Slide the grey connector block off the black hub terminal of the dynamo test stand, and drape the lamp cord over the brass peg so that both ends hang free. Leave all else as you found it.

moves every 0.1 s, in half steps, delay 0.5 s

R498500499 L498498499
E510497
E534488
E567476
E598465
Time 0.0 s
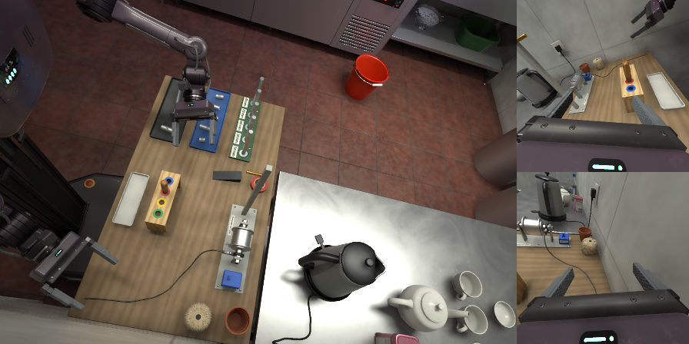C562 R452706267580539454464469412110e339632311 L497706367507533406410543508110e423659447

E618459
E621458
E607463
E577473
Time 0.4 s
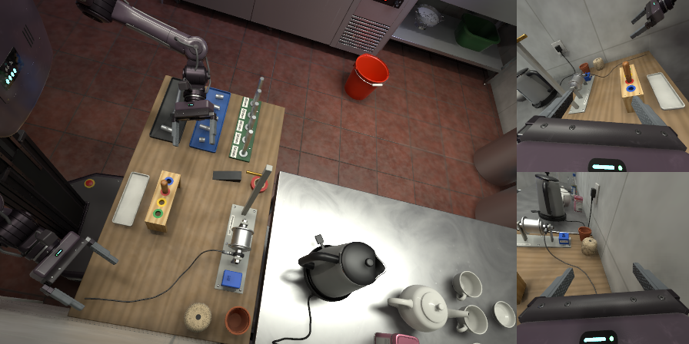C562 R452706267580539454464469412110e339632311 L497706367507533406410543508110e423659447

hold
hold
hold
hold
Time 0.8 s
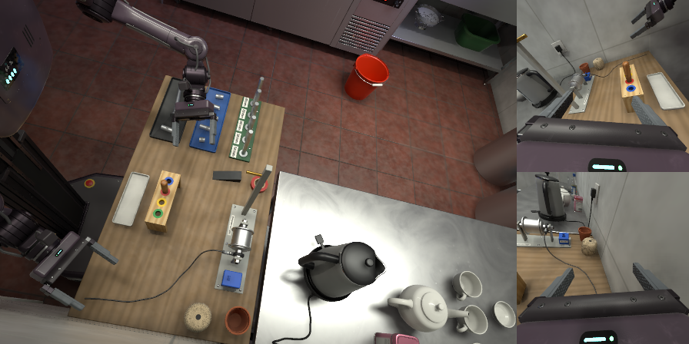C562 R452706267580539454464469412110e339632311 L497706367507533406410543508110e423659447

hold
hold
hold
B500502500
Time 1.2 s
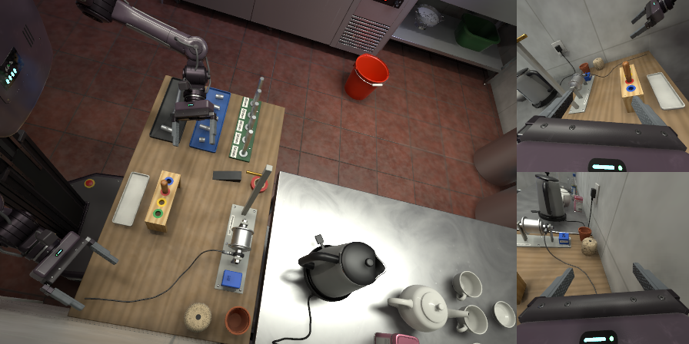C562 R452706267580539454464469412110e339632311 L497706367507533406410543508110e423659447

B498509500
B496519500
B494529500
B492538500
B490546499
B489551499
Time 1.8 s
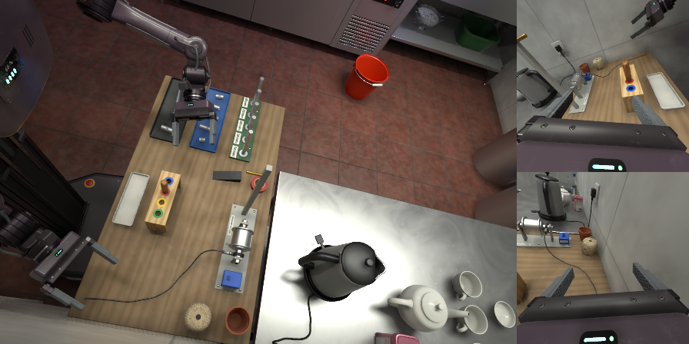C562 R452706267580539454464469412110e339632312 L497706368507533406410543508110e423659447

B489554500
B489555500
B489555499
B489552499
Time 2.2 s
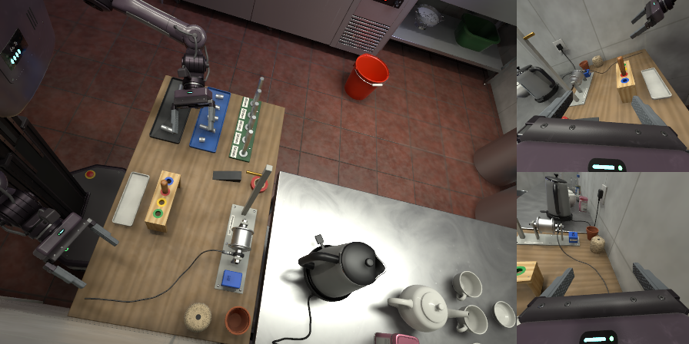C562 R450706281580539454464469412110e337632324 L495706382507533406410543508110e421659459

B490547500
B492540500
B494532500
B495523500
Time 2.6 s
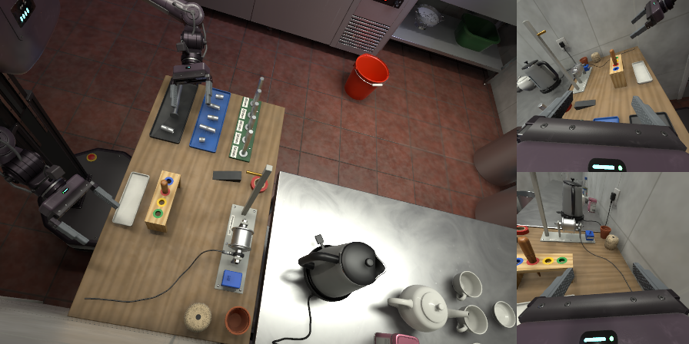C562 R446706306579539454464469412110e333632348 L491706407507533406410543508110e417659483

B497513500
hold
hold
hold
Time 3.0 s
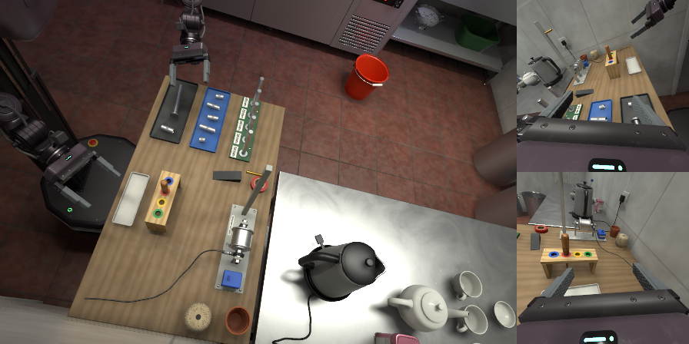C562 R443706326579539453464469412110e330632369 L487706427507532406410543508110e414659504

hold
hold
hold
hold
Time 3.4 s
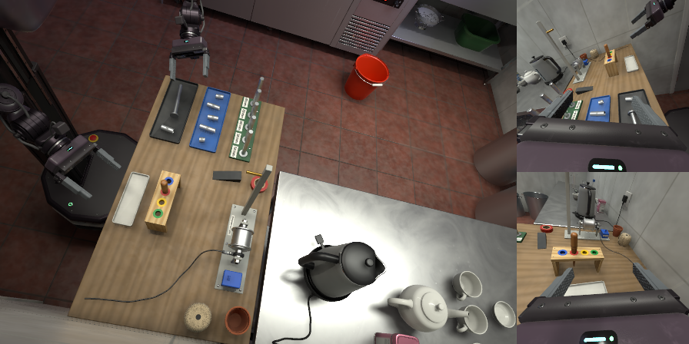C562 R442706331579539453464469412110e329632376 L487706431507533406410543508110e413659511

hold
hold
R500498494490494508460
R501494491474486517460
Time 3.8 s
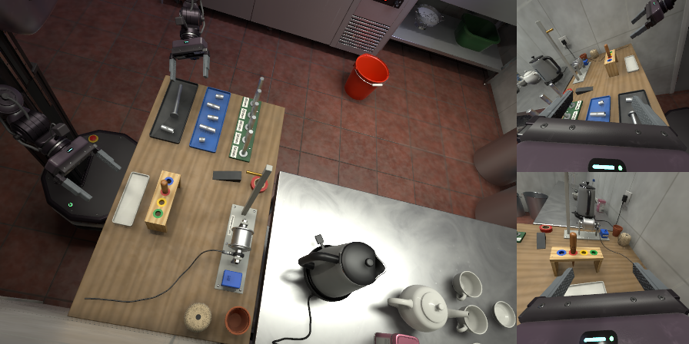C562 R442706330579539453464469412110e329632376 L487706431507533406410543508110e413659510

R503488484455474529460
R505484477437464539500
R511480469430458544460
R515478463429454546460
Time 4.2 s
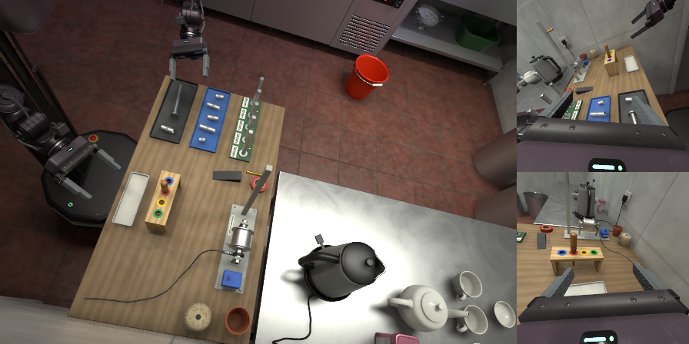C562 R442706330579539453464468412110e328632376 L487706431507533406410543508110e413659511

R521476462428452549460e497496415
R524478463427450547460e506498410
R528480464426450545460e510498413
R531482465426448543462
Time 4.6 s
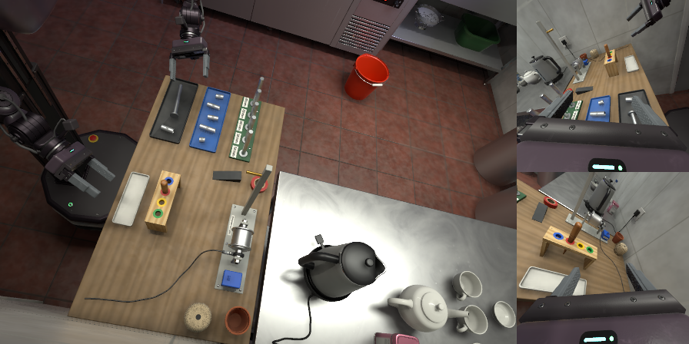C562 R444703327580541456496431428079e327632368 L487706431507533406410543508110e413659511

R536484467428446542500
R538488469429446542500
R541490470427446541500e539492407
R541492472426444539500e544490414
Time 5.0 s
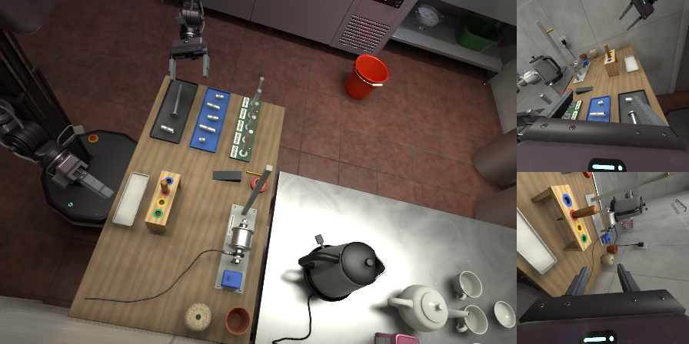C562 R449699318579546461543412483046e327631350 L487706431507533406410543508110e413659510

R546494473428442536500e536510455
R546498474428440536500e530528482
R547502476428440536500e539520466
R548504480430440536500
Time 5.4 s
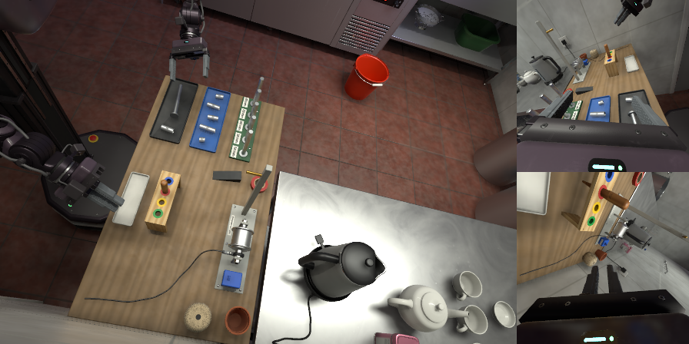C562 R458695311579552466562439550015e332630331 L487706431507533406410543508110e413659511

R552508479431438533500
R555512480430436531500
R553514483430434531500e591458418
R554516485430434529500e599450424
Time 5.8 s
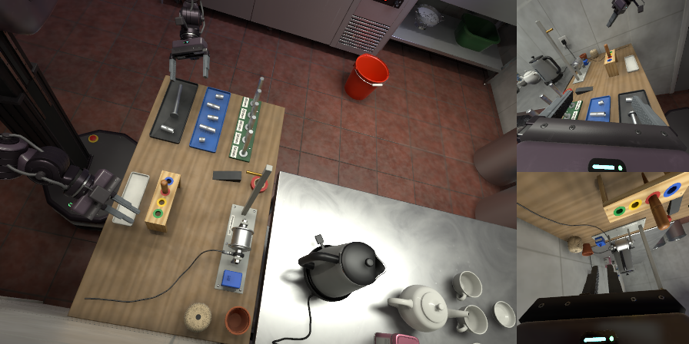C562 R468695305578556471537497593015e340632319 L487706431507533406410543508110e413659511

R555520488431434529500
R555522488431432527500
R554524487432432524500e572500483
R553528487434434524500e548538505
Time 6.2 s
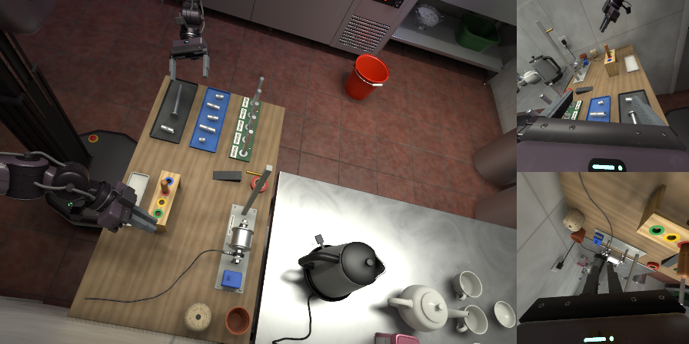C562 R481698300576561476485551585015e355628303 L487706431507533406410543508110e413659511

R553534495436432523500e548550512
R556536497434428524500e553550514
R556540499434426524500
R554542499435426521500
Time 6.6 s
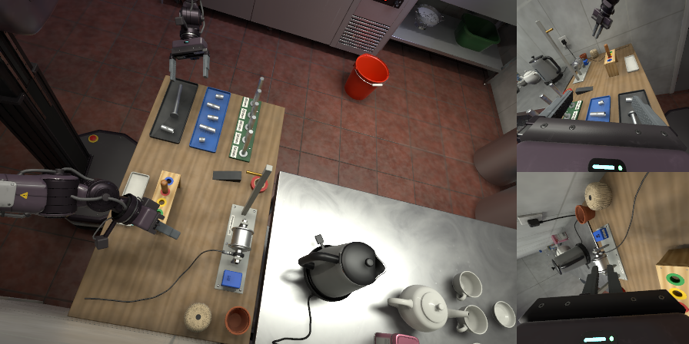C562 R494703297573566481440575528015e377618289 L487706431507533406410543508110e413659511

R549540501439428518500
R540536502442430515500
R530528503449440512500
R521522501461454510500
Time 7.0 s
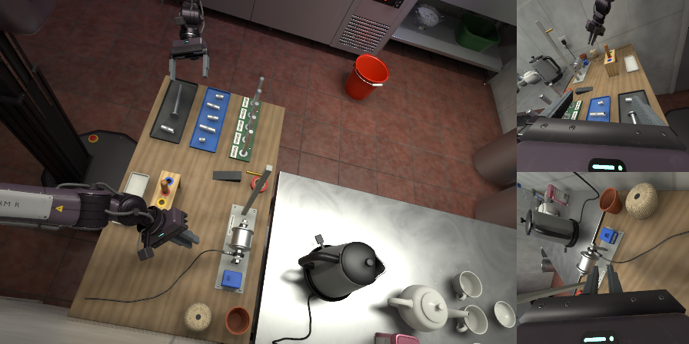C562 R506711295570570485432559456015e388627290 L487706431507533406410543508110e413659511

R515516501473470507500
R509508501484482503500
R503502501492490502500
hold
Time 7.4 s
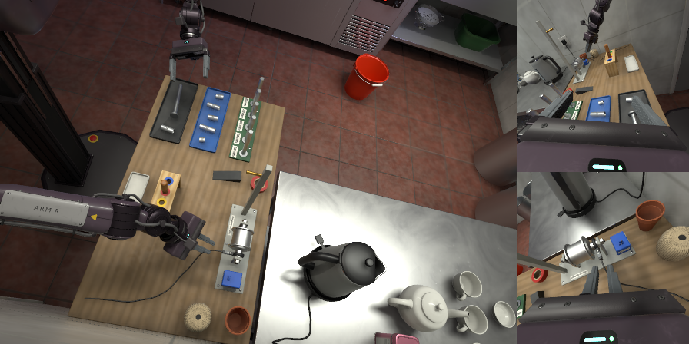C562 R517721294567573489464519408015e401634294 L487706431507533406410543508110e413659511

hold
hold
hold
R496496501
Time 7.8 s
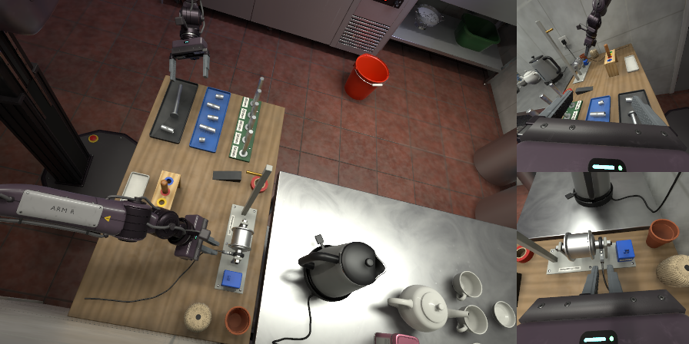C562 R520724294566574490484500401015e407636296 L487706431507533406410543508110e413659511

R494496502
hold
R499496503
R499496503
hold
R503502501
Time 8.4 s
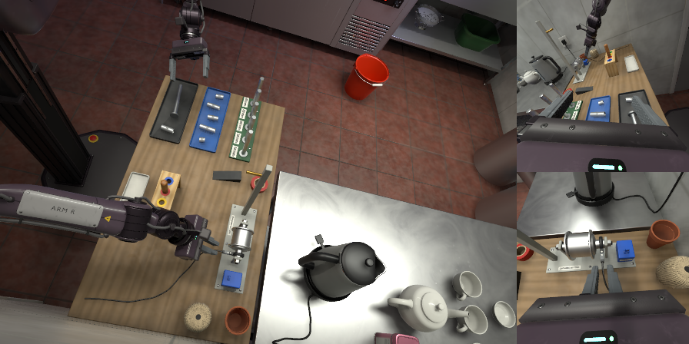C562 R520724294566575490485500401015e407636296 L487706431507533406410543508110e413659511

R513510500499500498500
R521518500
R525524500
R525526498
R520524498
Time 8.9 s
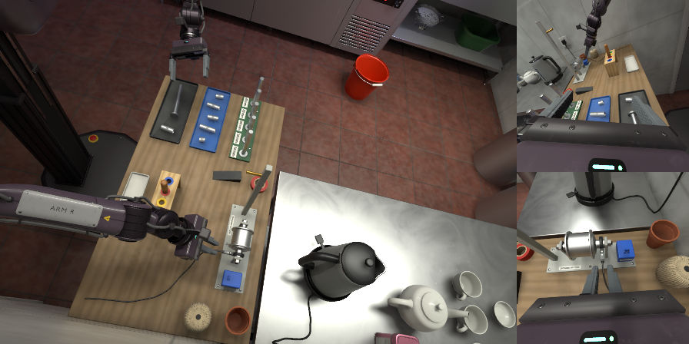C562 R520724294566575490485500401015e407635296 L487706431507533406410543508110e413659511

R513514500
R504504501
hold
hold
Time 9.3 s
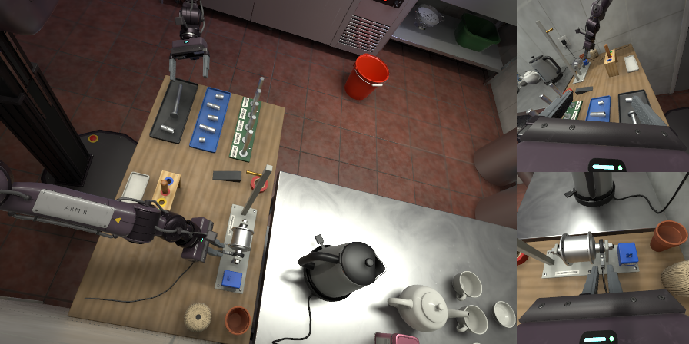C562 R525729294566574490485500401015e411639300 L487706431507533406410543508110e413659511

R496498501500502500485
hold
hold
hold
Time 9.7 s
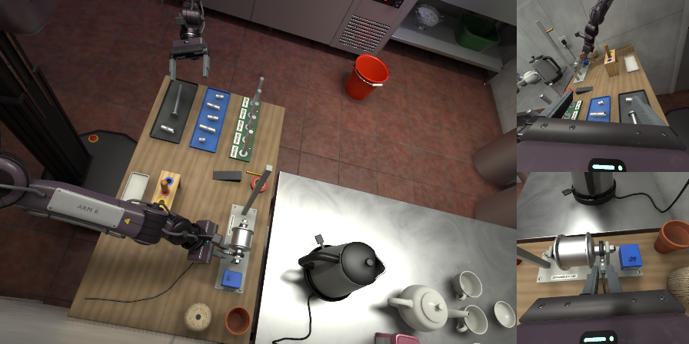C562 R528732293566574490485500401015e416642304 L487706431507533406410543508110e413659511

hold
hold
hold
hold
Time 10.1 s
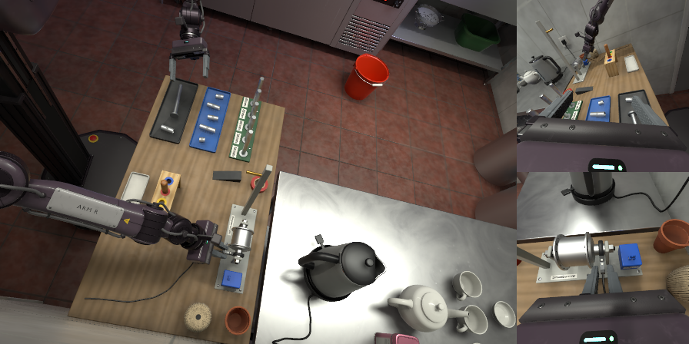C562 R528732293566574489484500401015e416642304 L487706431507533406410543508110e413659511

R490496503
R485496505
R478496505
R473496507
R471496507
R477496506
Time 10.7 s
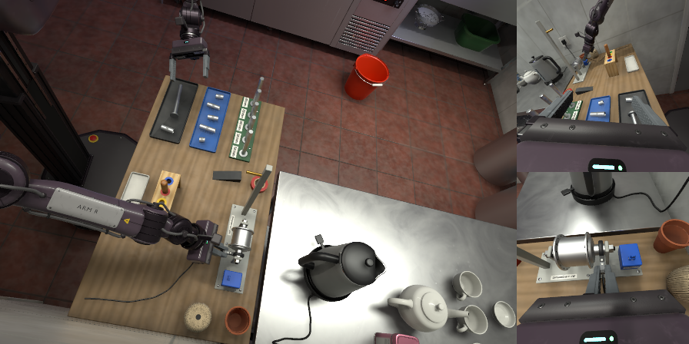C562 R528732293566574489484500401007e416642304 L487706431507533406410543508110e413659511

R484498503
R489502504
R494500502
hold
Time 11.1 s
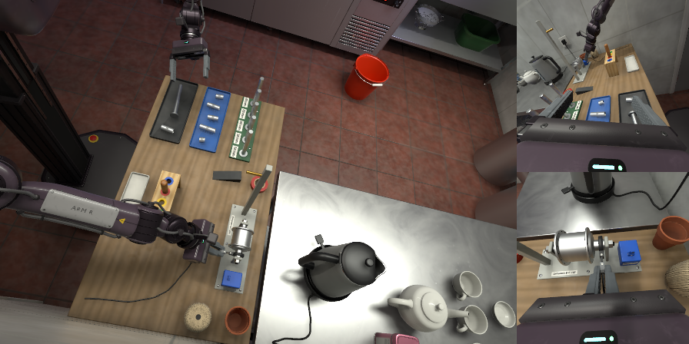C562 R524732294566574489484500401007e413641302 L487706431507533406410543508110e412659511

R496496501
hold
R496494501
R497488503504502499500
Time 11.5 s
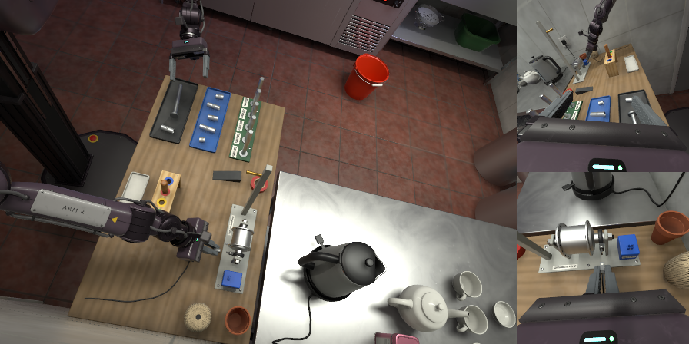C562 R521732295566574489484500401007e410640300 L487706431507533406410543508110e413659511

R497478503506506498500
R496466506510510497500
R494456506513512496500
R494444506518516496500
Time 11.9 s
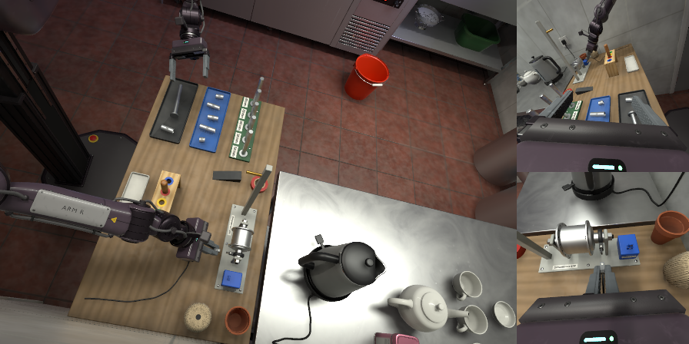C562 R521732295566574489484500401007e410640300 L487706431507533406410543508110e413659511

R494434506520518496500
R492426509522522495500
R491422511523524494500
R492420509525524494500
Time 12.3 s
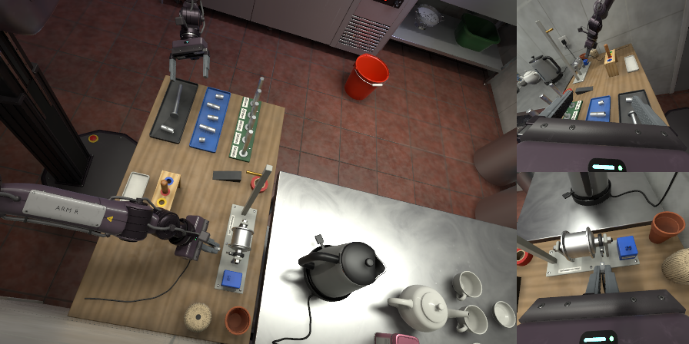C562 R521726295567574490479506403007e407638298 L487706431507533406410543508110e413659511

R492422509525524494500
R492422509525524494500
R492420509525524494500
R492420509525524494500
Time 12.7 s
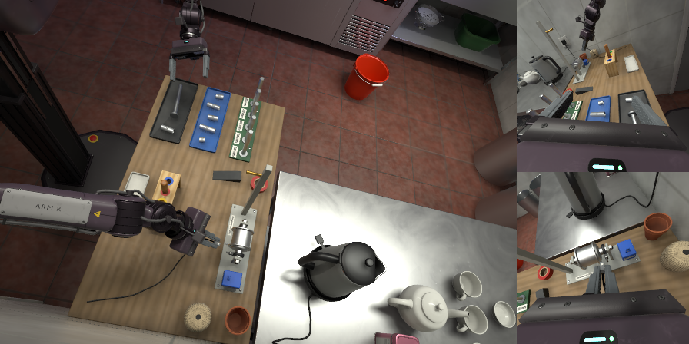C562 R519712297568573491464522409007e402632293 L487706431507533406410543508110e413659511

R491420511525526494500
R492424513526526496500e493470492
R494424515526524496500e494476494
R497428518525524494500e499480496
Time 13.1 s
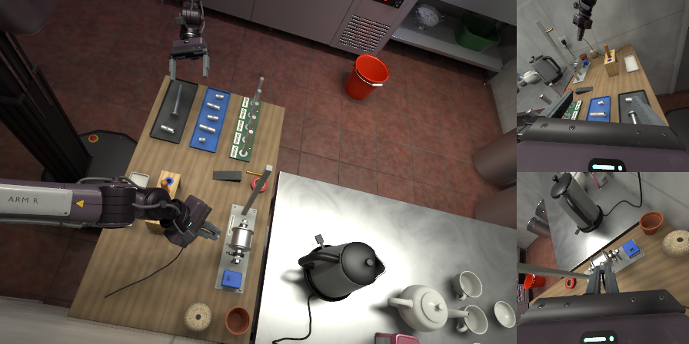C562 R518695298570571492450541424007e398623289 L487706431507533406410543508110e413659511

R501432523525524494500e501488497
R502436527525524494500
R504438530525526494500
R507442534525526494500
